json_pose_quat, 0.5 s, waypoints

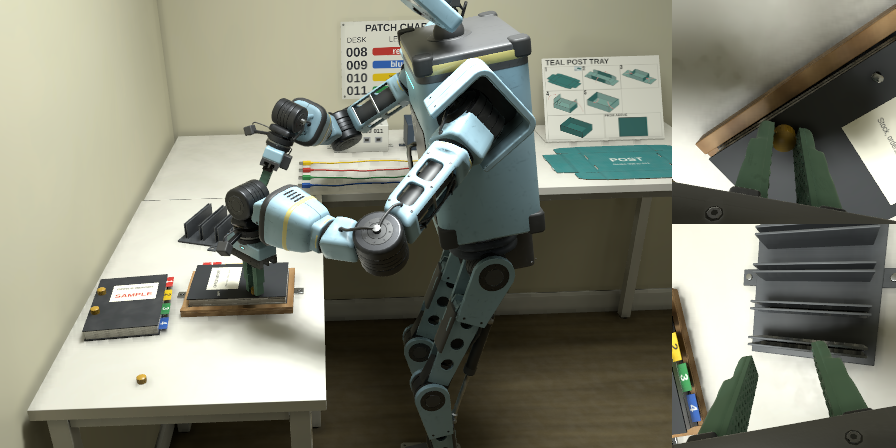R 486 -53 985, 41 17 -90, -5 -98 -21, 45. L 478 295 903, 0 0 -100, 67 -74 0, 17. Base. Camera 317 1637 1692, -1 -90 -43, -100 3 -2
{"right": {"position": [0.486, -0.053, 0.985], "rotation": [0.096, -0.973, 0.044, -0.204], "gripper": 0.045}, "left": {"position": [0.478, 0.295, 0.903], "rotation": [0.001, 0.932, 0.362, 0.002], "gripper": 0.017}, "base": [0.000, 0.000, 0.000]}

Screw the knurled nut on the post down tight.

{"left": {"position": [0.479, 0.295, 0.903], "rotation": [-0.003, 0.988, -0.157, 0.000], "gripper": 0.000}}
